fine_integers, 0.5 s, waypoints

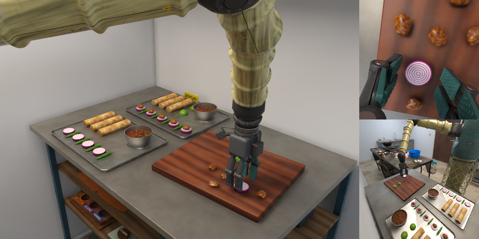R 668 -587 64, 0 0 -100, 98 -20 0, 61. Base. Camera -115 -866 639, 76 48 -43, 53 -85 0
66806,-58697,6430,-24335,-19803,-18,6068,0,0,0

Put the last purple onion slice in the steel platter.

66736,-58835,4392,-24335,-19802,-9,6070,7,0,-1
